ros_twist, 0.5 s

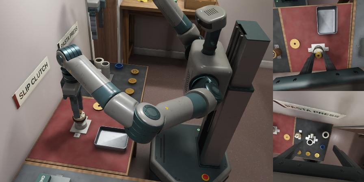R 613 -38 252, 0 0 -100, 0 -100 0, 128. L 609 383 95, 1 1 -100, -4 100 1, 37. Base. Camera 330 1034 770, 5 -77 -64, -99 -10 4

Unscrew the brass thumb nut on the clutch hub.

right_twist: {linear: {x: 0.000, y: 0.000, z: 0.000}, angular: {x: 0.00, y: 0.00, z: 0.00}}
right_gripper: {position: 0.128}
left_twist: {linear: {x: 0.000, y: 0.000, z: 0.001}, angular: {x: 0.00, y: 0.00, z: -0.05}}
left_gripper: {position: 0.000}
cmd_vel: {linear: {x: 0.000, y: 0.000}, angular: {z: 0.000}}
